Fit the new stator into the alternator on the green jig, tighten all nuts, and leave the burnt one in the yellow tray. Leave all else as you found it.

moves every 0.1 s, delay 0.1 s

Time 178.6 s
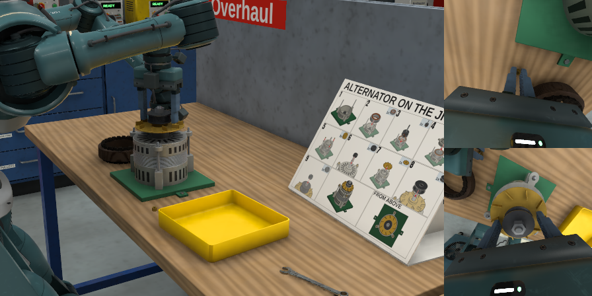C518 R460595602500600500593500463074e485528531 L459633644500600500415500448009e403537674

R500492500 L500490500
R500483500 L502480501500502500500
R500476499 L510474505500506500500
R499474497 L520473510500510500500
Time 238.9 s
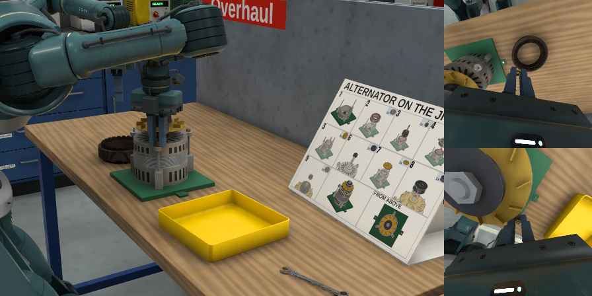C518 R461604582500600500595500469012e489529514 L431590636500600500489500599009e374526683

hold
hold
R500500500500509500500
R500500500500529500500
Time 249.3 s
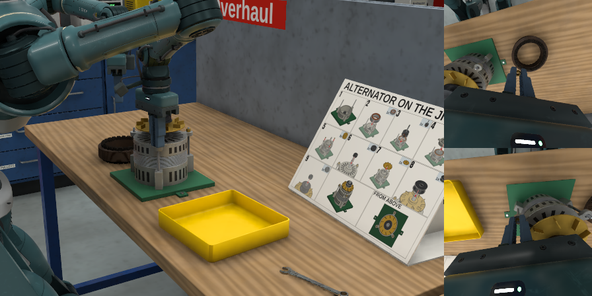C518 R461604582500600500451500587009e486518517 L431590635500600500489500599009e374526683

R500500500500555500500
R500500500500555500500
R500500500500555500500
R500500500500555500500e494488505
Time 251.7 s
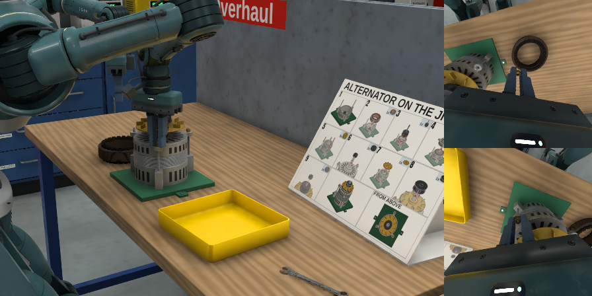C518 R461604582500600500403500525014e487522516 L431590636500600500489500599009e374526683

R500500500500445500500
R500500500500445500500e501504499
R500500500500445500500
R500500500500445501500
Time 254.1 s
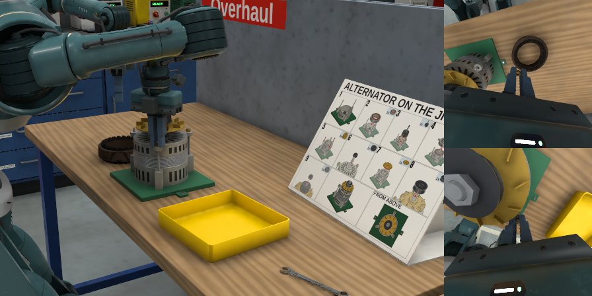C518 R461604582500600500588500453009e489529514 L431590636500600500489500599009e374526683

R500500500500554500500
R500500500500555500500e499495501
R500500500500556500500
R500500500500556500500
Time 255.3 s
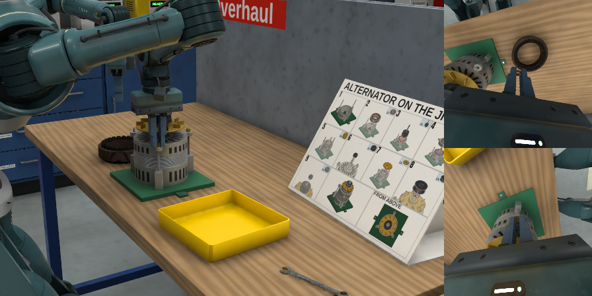C518 R461604582500600500402500478009e488523515 L431590636500600500489500599009e374526683

R500500500500556500500
R500500500500556500500e497492503
R500500500500556500500
R500500500500556500500
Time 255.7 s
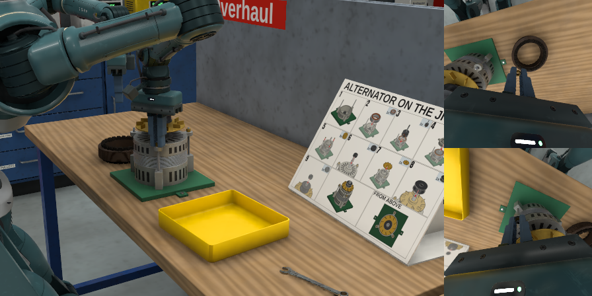C518 R461604582500600500417500556009e487520516 L431590636500600500489500599009e374526683

R500500500500555500500
R500500500500556500500e496491503
R500500500500556500500
R500500500500549500500
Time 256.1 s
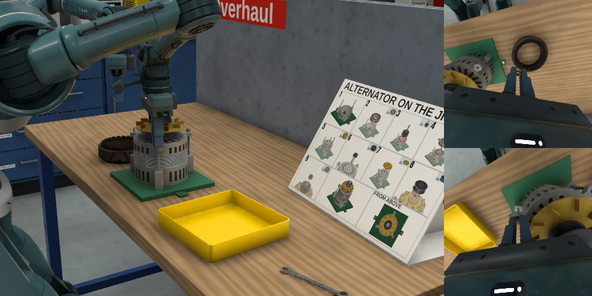C518 R461604582500600500484500599009e486517517 L431590636500600500489500599009e374526683

R500500500500529500500
R500500500500511500500
hold
hold
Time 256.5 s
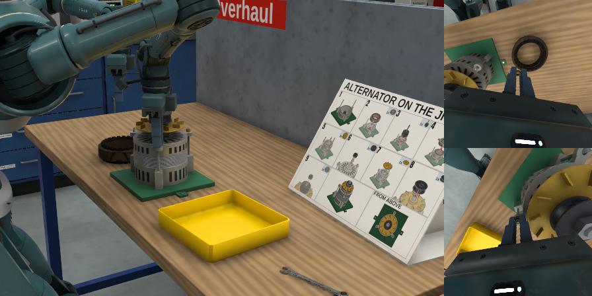C518 R461604582500600500508500600009e485516517 L431590636500600500489500599009e374526683

R500500500500501500510
R500500500500501500505
hold
hold
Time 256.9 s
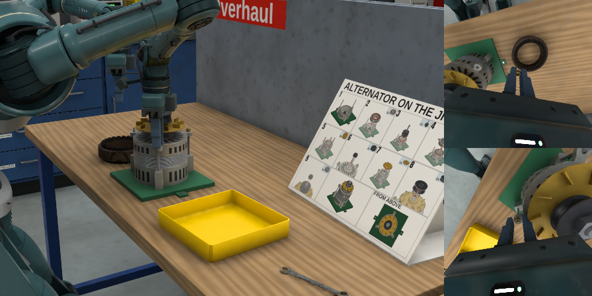C518 R461604581500600500509500600019e485516517 L431590636500600500489500599009e374526683

hold
hold
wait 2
R500497500 L501500497
R500488500 L505501489
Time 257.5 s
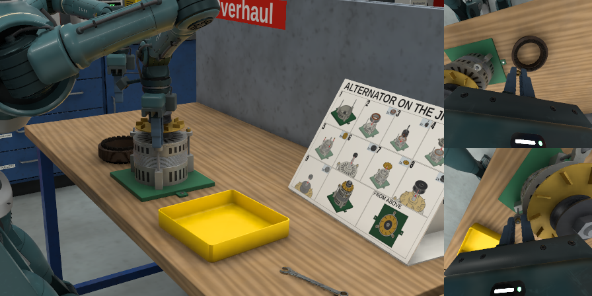C518 R461604582500600500509500600014e485516517 L431590635500600500489500599009e374526683

R501480499500499500500 L511501479
R505478494500494500500 L517502468
R510481486500487501500 L520503461e545489483
R519489475500481501500 L520503459e546489479
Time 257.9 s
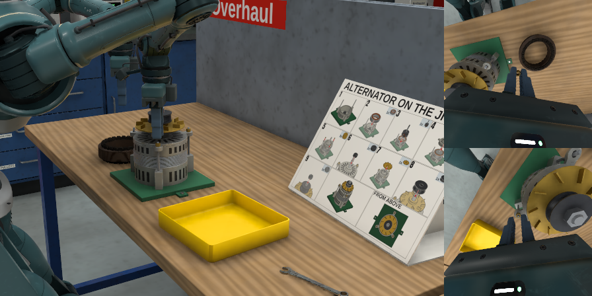C518 R463596580500600500503500600014e485513511 L436591625500600500489500599009e389523679

R526496466500476500500 L519502463
R530503460500473500500 L514502472
R531507459500472500500e498513452 L509501482
R532510459500472500500e495513454 L505500492
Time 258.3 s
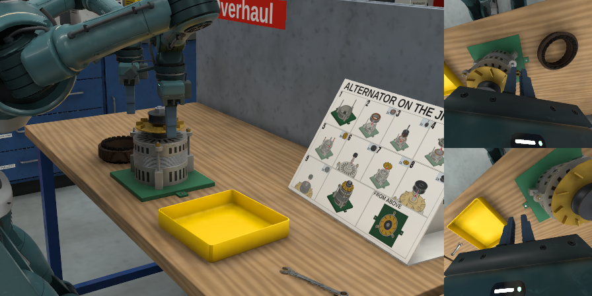C518 R474595565499600500469500595014e485518491 L443592611500600500489500599009e402521671

R532511460500472499500
R531512459500472500500 L500500500
R531513459500472500500
R532514460500472499500
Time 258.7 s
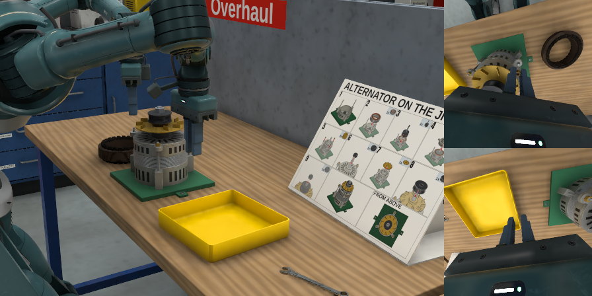C518 R488600548499600500433499575014e481525473 L444592610500600500489500599009e403521671

R532514460500472499500
R531514460500471500500
R531514460500471500500
R532514460500471499500
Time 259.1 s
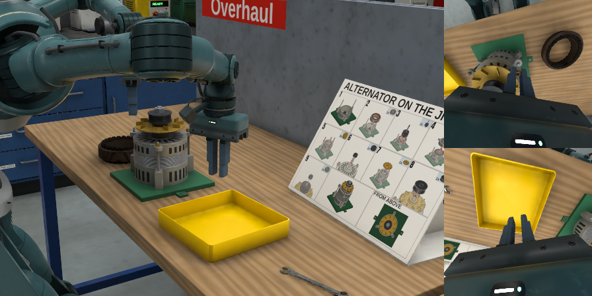C518 R501606530499600500409499542014e475532460 L444592610500600500489500599009e403521671

R532514460500472499500
R531515460500472500500
R531515460500472499500
R532514460500471499500
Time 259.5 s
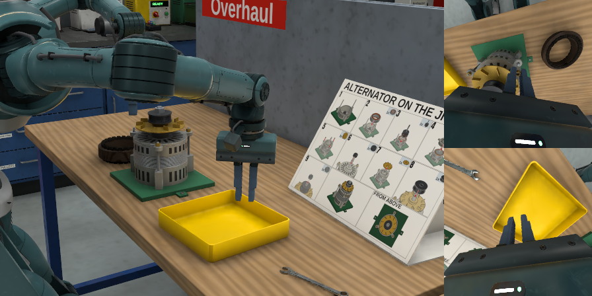C518 R514612513499600500400499502014e470537454 L444592610500600500489500599009e403521671

R532513460500471499500
R532514460500472500500
R531514460500472500500
R531512461500472499500
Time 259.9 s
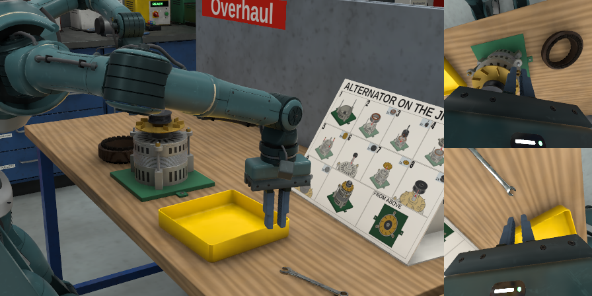C518 R528618496499600500408499462014e470540453 L444592610500600500489500599009e403521671

R529510464500474499500
R523508471500479499500
R516506480500485499500
R511504486499490499500
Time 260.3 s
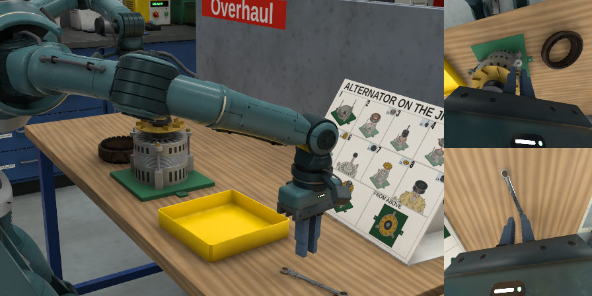C518 R539623482500600500425500433014e473542456 L444592610500600500489500599009e403521671

R507502491499494500500
R503501496500497500500
R501500499
hold
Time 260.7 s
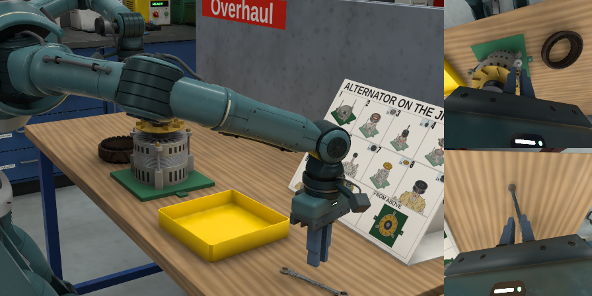C518 R541623478500600500431500428014e473543457 L444592610500600500489500599009e403521671

hold
hold
R500509499500500500512e502499504 L500506500
R500518499500499500500 L500512501
R501521499 L500515501
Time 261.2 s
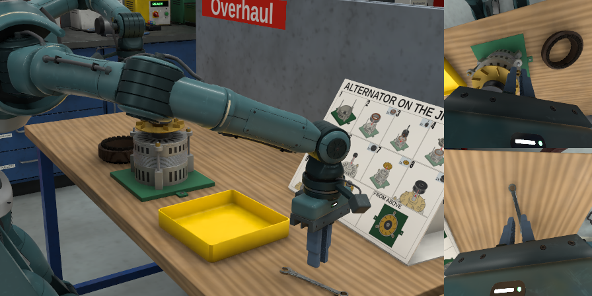C518 R541626478500600500431500428014e474543458 L444593610500600500489500599009e403522671

R500521500 L500514500
R500516499 L499511500
R500511500 L500507500
L500505500
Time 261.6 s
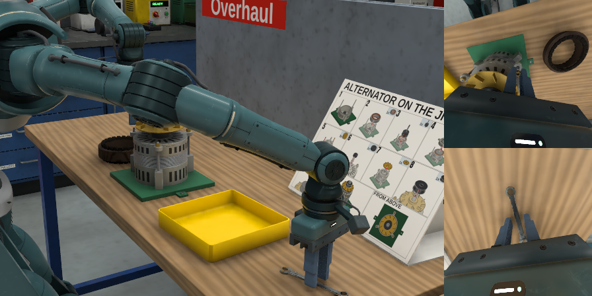C518 R541634478500600500432500427026e476545460 L444599610500600500489500599009e404525671

L500504500
L500503500
L500503500
L500504500
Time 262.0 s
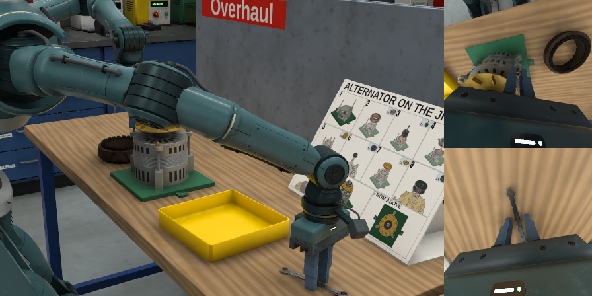C518 R541634478500600500432500427026e476546460 L444600610500600500489500599009e404526671

L500504500
L500503500
hold
hold
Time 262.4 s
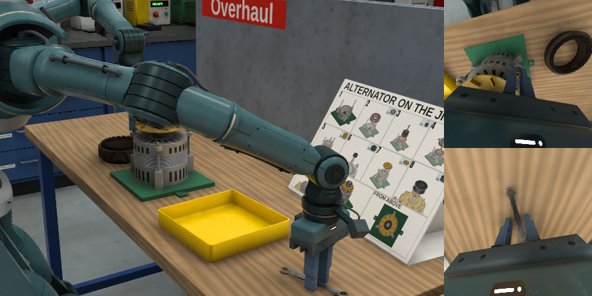C518 R541634478500600500432500427026e476546460 L444602610500600500489500599009e405526671

hold
R500501500500500500474
hold
hold
hold
